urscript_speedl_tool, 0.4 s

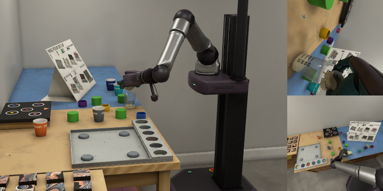R -68 454 1913, -17 37 91, -98 0 -19, 41, tips 16 18 124, 23 74 125, 6 74 126, -10 42 57, -22 41 52. Base. Camera 1399, 0 25 97, 100 -1 0

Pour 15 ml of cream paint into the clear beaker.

speedl(in_tool([-0.001, 0.000, 0.011, 0.00, 0.53, -0.01]), a=5)
rq_move(186)
set_thumb([0.000, 0.000, 0.000])
set_index([0.000, 0.000, 0.000])
set_middle([0.000, 0.000, 0.000])
set_ring([0.000, 0.000, 0.000])
set_little([0.000, 0.000, 0.000])
set_base([0.000, 0.000, 0.000])
